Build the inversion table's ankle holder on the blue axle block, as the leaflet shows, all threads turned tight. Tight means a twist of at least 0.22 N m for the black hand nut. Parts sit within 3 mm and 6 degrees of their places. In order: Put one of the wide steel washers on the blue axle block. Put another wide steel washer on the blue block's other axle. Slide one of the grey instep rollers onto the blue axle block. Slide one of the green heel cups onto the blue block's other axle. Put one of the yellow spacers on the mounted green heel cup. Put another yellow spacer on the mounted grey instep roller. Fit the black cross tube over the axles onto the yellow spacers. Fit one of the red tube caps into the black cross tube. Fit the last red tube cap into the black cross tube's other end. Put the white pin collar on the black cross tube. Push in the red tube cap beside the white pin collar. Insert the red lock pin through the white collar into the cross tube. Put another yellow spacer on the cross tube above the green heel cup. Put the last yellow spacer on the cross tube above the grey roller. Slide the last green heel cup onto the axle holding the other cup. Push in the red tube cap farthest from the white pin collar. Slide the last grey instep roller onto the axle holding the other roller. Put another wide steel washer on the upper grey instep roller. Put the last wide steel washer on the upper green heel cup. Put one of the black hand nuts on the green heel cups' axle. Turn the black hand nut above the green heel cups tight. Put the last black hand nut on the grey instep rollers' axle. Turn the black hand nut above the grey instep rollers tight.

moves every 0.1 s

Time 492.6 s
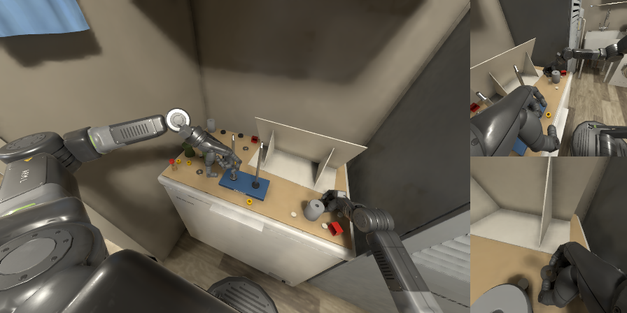C544 R592655338458586527555500584018t517523606i517567608m506544575r490540566l479539559e598621225 L490601331515587452404500470026t516481607i516425608m506456574r490460566l478461559e391562312 E523544

Rt500501500i500499500
Rt500502499i500498499m500500499
Rt500504498i501495497m500500497r500500498l500501498
R501498499t500506498i501493497r500500497
Rm500500497r500500497l501500497
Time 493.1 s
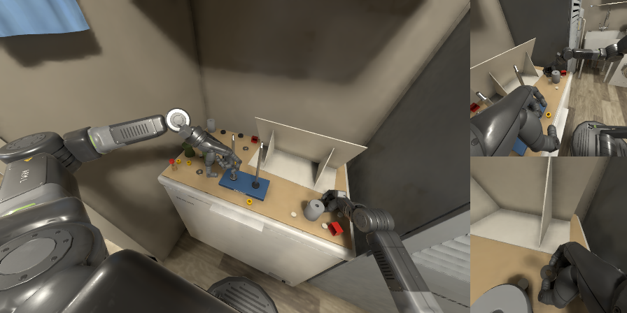C544 R592655338458586527555500584017t517524607i517568608m506544572r490540563l479540557e598621225 L490601331515587452404500470026t516481607i516425608m506456574r490460566l478461559e391562312 E523544

Rt500507498i501491497m500500497r500500497l501500498
R500499500t500507497m500500497r500500497l501500498
Rt500506497i501492497m500500497r500500497l500500498
Rt500503498i501495498m500500497r500500497l500500498
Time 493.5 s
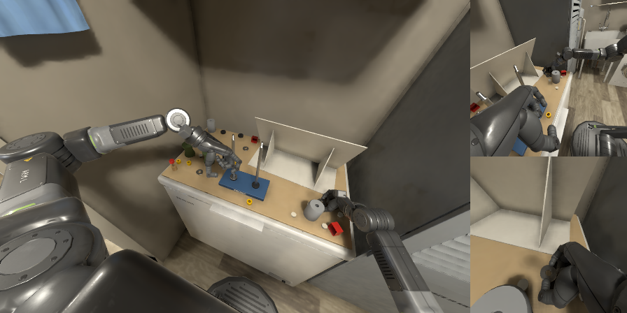C544 R592655338458586527555500584017t517524607i517567608m506544568r490540560l479539554e598621225 L490601331515587452404500470026t516481607i516425608m506456574r490460566l478461559e391562312 E523544

R500498499m500500497l500500498
R500495499m500500497r500501498l500501499
R500491499t499503498l500501499
R501485499
